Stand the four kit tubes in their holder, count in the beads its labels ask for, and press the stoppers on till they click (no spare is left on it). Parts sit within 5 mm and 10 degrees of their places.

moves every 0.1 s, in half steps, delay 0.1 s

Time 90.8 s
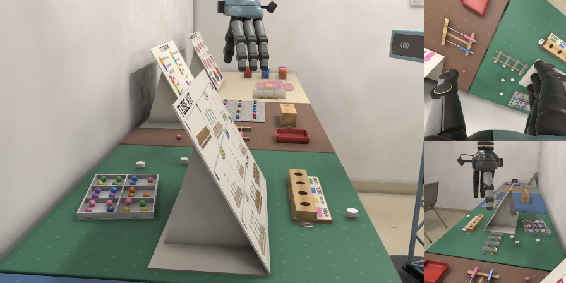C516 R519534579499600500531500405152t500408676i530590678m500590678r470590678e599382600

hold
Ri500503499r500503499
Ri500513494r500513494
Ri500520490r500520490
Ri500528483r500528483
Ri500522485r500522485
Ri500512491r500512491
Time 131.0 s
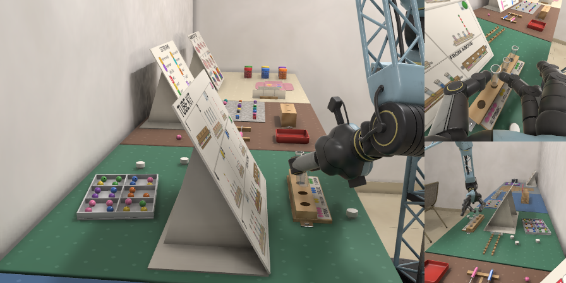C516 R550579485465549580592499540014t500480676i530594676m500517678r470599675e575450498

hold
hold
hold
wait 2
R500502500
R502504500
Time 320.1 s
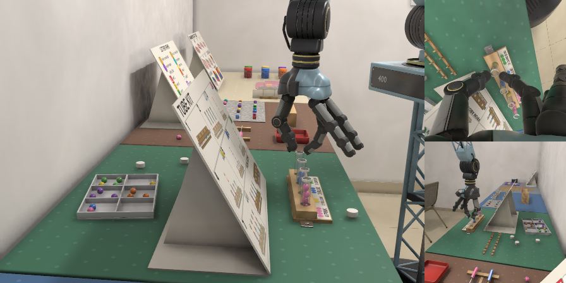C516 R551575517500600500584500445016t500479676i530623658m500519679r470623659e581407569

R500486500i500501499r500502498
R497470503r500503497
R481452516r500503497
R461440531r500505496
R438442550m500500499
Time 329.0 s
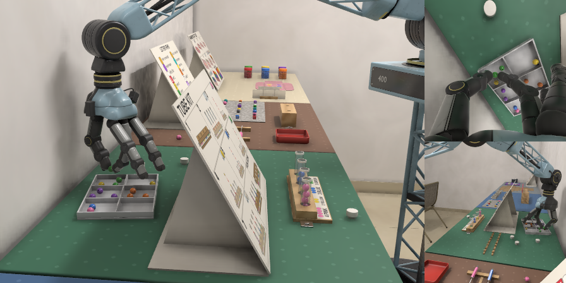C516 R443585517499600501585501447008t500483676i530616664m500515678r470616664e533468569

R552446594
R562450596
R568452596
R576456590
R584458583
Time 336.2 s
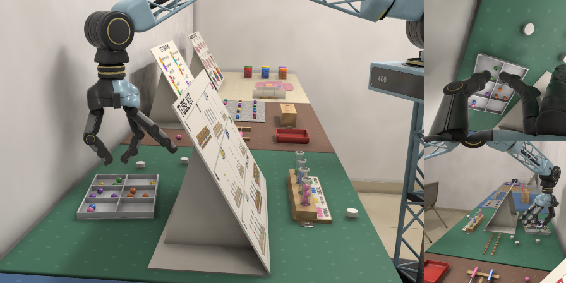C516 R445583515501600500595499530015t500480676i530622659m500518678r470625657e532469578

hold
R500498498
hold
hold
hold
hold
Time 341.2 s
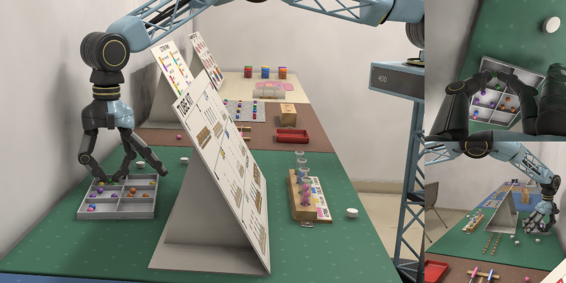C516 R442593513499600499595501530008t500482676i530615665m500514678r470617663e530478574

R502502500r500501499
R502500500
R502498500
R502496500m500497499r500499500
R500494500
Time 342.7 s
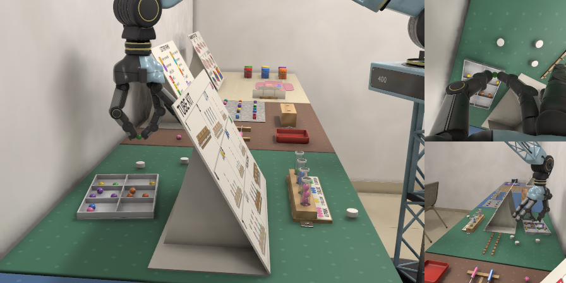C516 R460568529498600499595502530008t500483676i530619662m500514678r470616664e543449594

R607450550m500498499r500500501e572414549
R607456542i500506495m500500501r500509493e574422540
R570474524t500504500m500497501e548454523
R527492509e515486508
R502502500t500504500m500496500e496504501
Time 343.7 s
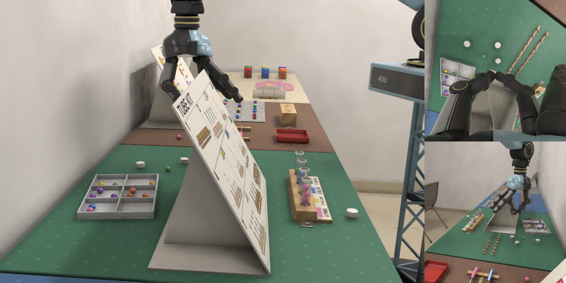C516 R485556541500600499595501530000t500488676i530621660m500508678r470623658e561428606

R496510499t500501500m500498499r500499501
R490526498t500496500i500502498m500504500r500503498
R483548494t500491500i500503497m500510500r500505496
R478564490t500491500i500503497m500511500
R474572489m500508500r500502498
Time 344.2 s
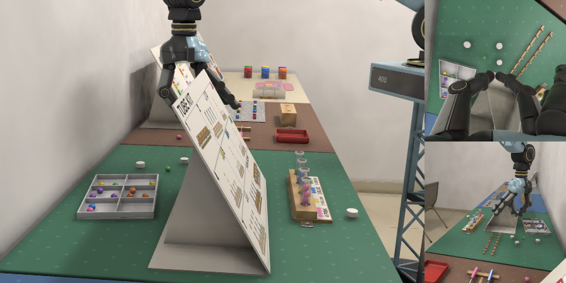C516 R483562540500600500595500530003t500485676i530622659m500512678r470622659e557431605

R471574493
R473574491500498502500r500501499
R473574491
R478564490
R481548493
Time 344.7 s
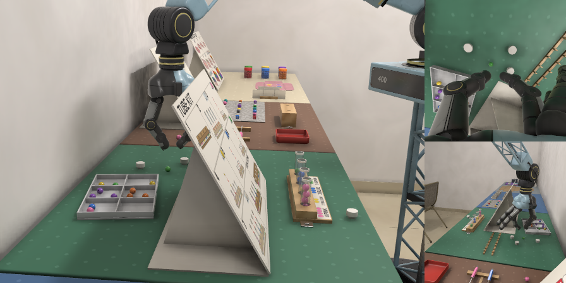C516 R476581538500600499595500531017t500479676i530624657m500519678r470625657e546445601

R489526495
hold
hold
R502500500
hold
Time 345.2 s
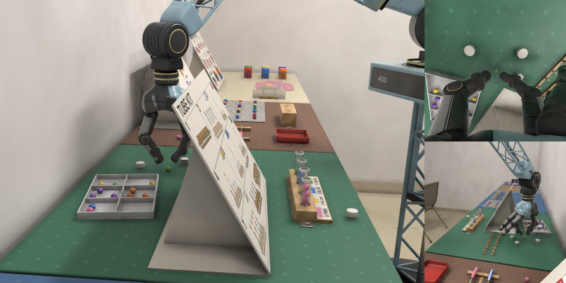C516 R473588537500600499595501531017t500479676i530624657m500519678r470625657e543450599

hold
hold
R501508502
R501516502
R501520502
R501518502
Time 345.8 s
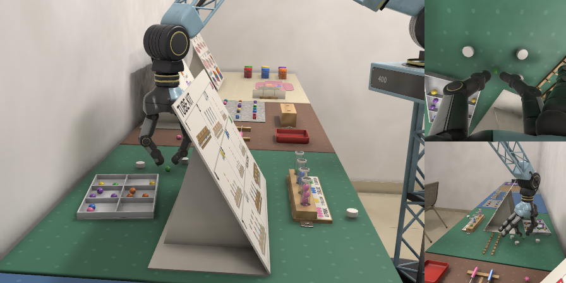C516 R473590537500600500595501531017t500479676i530624657m500519678r470625657e543451599

R502512500
hold
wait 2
R500500500
R500502500
R500504500
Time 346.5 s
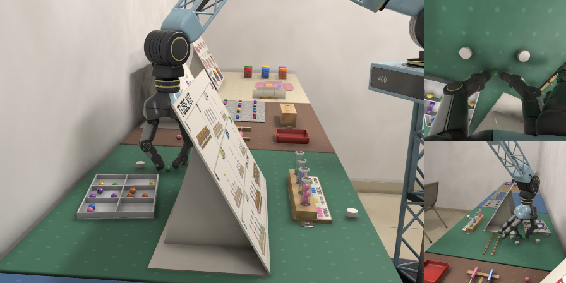C516 R473593537499600499595501531017t500479676i530624657m500519678r470625657e542452599

R500506500
hold
R500504500
R500504500
R500506500
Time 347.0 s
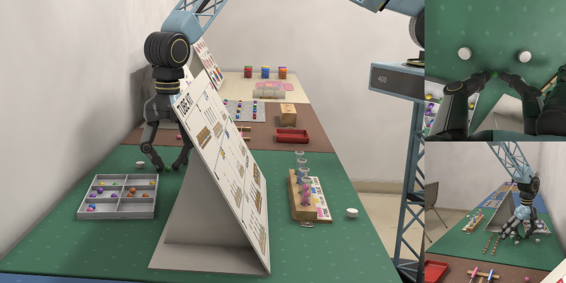C516 R473594537499600499595501531017t500479676i530624657m500519678r470625657e542453599

R500500500t500499500
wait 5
R501502502t500502500m500498500
R501502502502500500500t500505500m500495500
hold
Rt500505500m500495500
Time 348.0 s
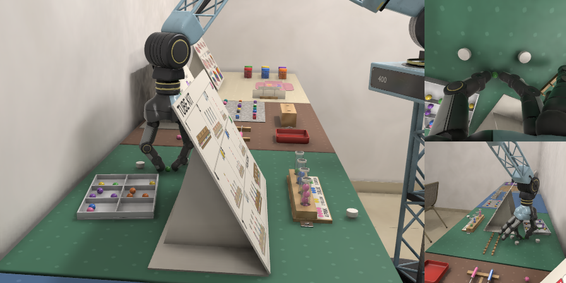C516 R473594537499600500595501531012t500481676i530624657m500517678r470625657e542453598

Rt500505500m500495500
Rt500501499m500498499
Rt500501499i500497503m500497498r500497503
Ri500496504r500495504
Ri500495505r500495504
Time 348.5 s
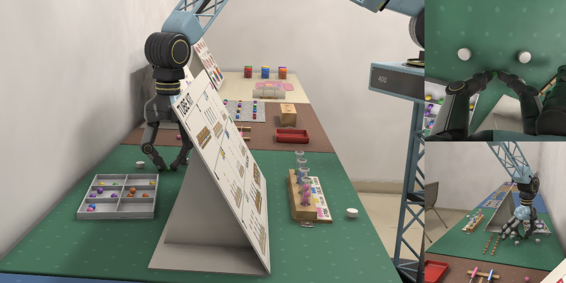C516 R473594537499600500595501531008t500483676i530623658m500515678r470624658e542453598

Ri500494505
Ri500497502r500496503
hold
Ri500501500m500498500r500498502
Rt500501500m500499500r500501499
Rt500499500m500501500r500502498
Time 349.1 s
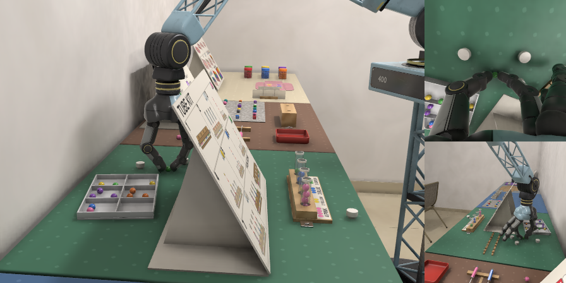C516 R473594537499600500595501531009t500483676i530618662m500515678r470617663e542453598

Rr500502498
Rt500498500m500501500
Rt500498500m500501500
R500502500t500497500m500502500
hold
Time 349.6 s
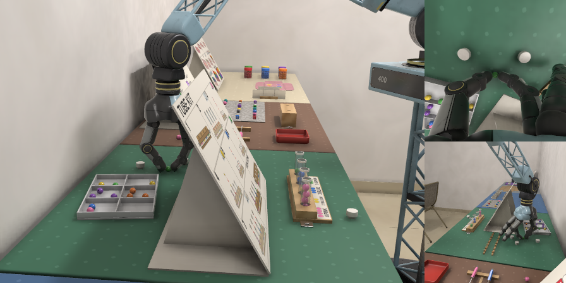C516 R473594537499600500595501531010t500482675i530618663m500516678r470619662e542453598

Rm500502500
R500502500t500497501m500502500
R500504500m500502500
hold
Rt500499501i500507494r500506495
Rt500503501m500497501
hold
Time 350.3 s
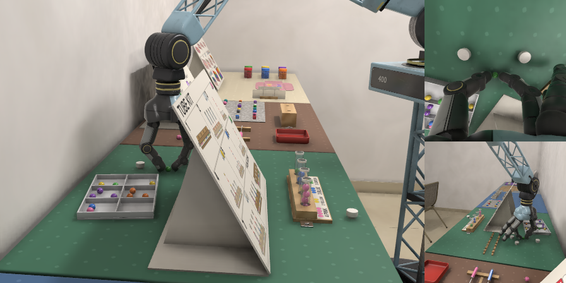C516 R473594537499600500595501531013t500481675i530619662m500518677r470620661e542453598

Rt500503501m500496501
Rt500505500m500495500
Rt500505500m500498500
Rt500502499i500499501m500496498r500499501
Ri500497502r500496504
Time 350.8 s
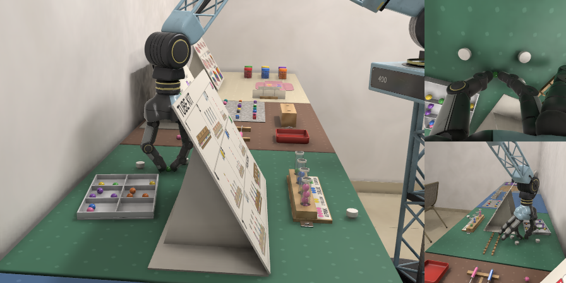C516 R473594537499600500595501531008t500484676i530625657m500515679r470625657e542453598

Ri500496503r500495505
Ri500496503r500493505
Ri500495504r500497502
Ri500495504r500499501
Rr500498501
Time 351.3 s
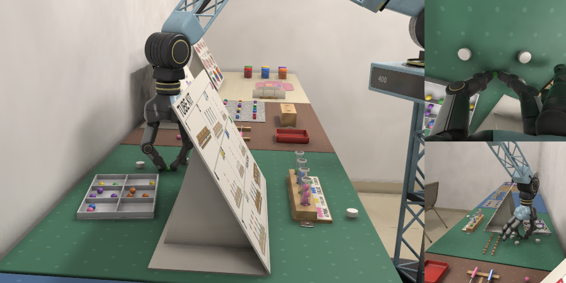C516 R473594537499600500595501531008t500483676i530619662m500515678r470618662e542453598

hold
hold
hold
R502502500
R502498500
R500496500
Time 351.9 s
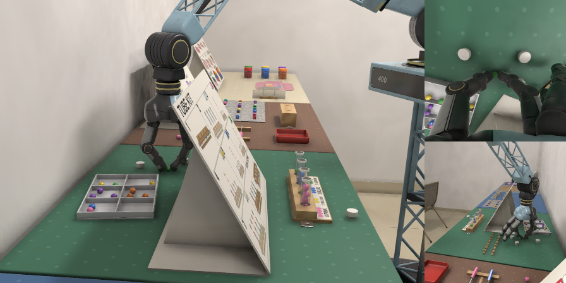C516 R473594537499600500595501531008t500483676i530616664m500515678r470615664e542453598

R500496500
R500496500
R500492500
R500480500
R505464503
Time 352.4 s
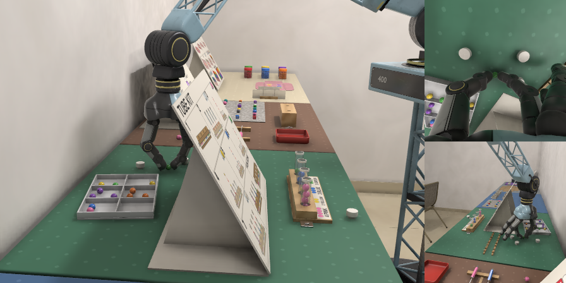C516 R473592537499600500595501531008t500483676i530616664m500515678r470615664e542452598

R522444518
R542428531
R564420539
R579418537
R594422526
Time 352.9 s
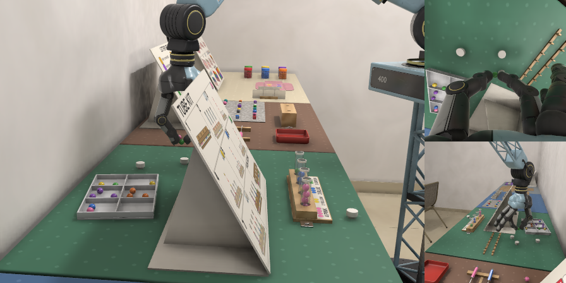C516 R484576544498600500595502531008t500483676i530616664m500515678r470615664e552438604

R604428512
R611440493
R615454478
R617472462
R616484449
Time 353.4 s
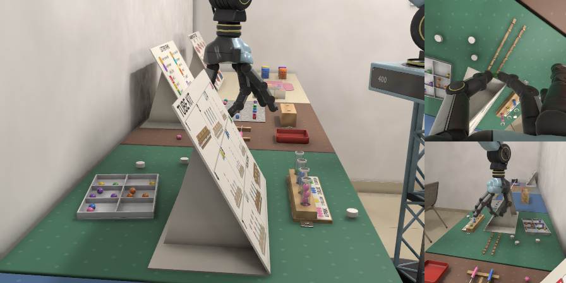C516 R512560543498600500595502531008t500483676i530616664m500515678r470615664e574416605

R612500440501500496500e532468465
R610512435
R602528433
R594536431
R577542441
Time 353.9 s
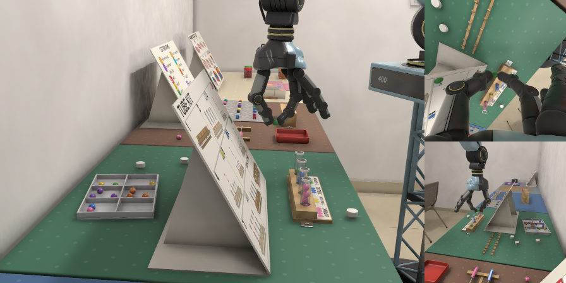C516 R538561529499600501595501531008t500483676i530616664m500515678r470615664e582407593

R559544455
R536538472
R518528486
R505514495
hold
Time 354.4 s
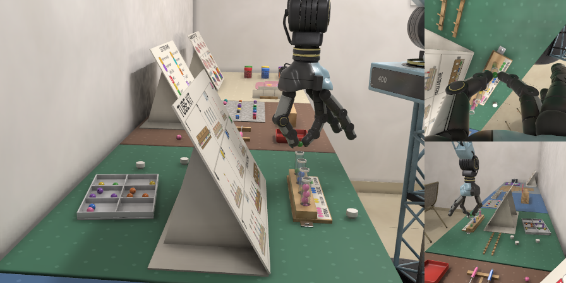C516 R551572518500600501595500531008t500483676i530616664m500515678r470615664e577409581

R500500500
hold
hold
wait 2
R500504500
R498508500
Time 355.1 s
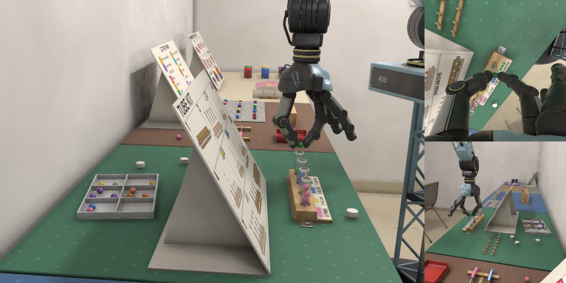C516 R551572518500600501595500531008t500483676i530616664m500515678r470615664e577409581

R499512498
R500510500m500498500
R500508500t500501500m500499500
R500506500t500499500m500501500
hold
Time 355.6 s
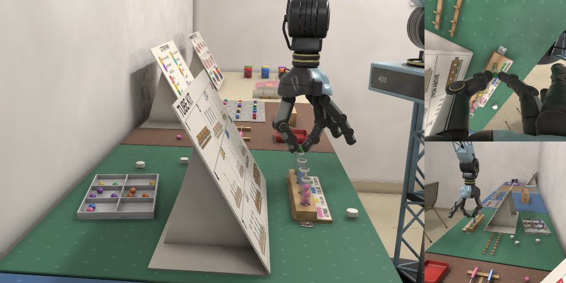C516 R551575518500600500595500531009t500483676i530616664m500515678r470615664e575411580

Rt500498500
Rm500501500
Rt500498500i500504497m500503500r500504497
Rt500498500i500506495r500507495
Ri500507495
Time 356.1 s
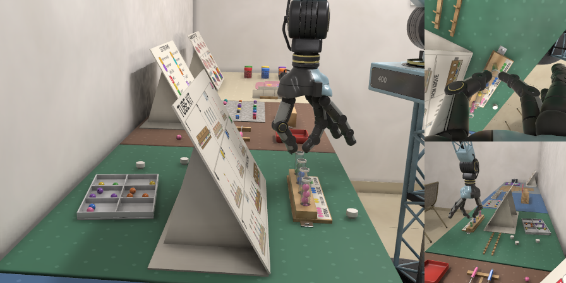C516 R551575518500600501595500531013t500481676i530618662m500517678r470617662e575411580

Ri500505496r500505496
Rr500503498
R500498500t500498500i500501499m500501500
R500486500t500495500m500505500r500501499
R503470495t500494500m500506500
R513458472500498500500t500495500
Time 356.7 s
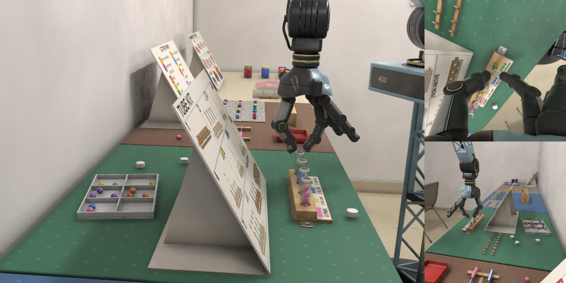C516 R551574518500600501595500531018t500478676i530624657m500520678r470624657e575410580

R522456446500496500500m500503500
R530470417500488500500
R535492397500482500500
R536518392500478498500
R536534392499476498500
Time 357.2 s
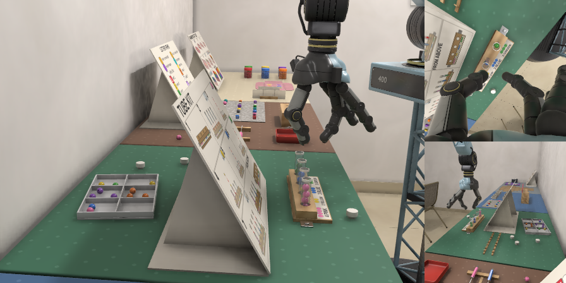C516 R557566501499600501592500538028t500473676i530624657m500525678r470624657e578408573

R536548398498474500500
R536558406498476500500
R533562420500480500500
R524560438500484502500
R516550463498488501500
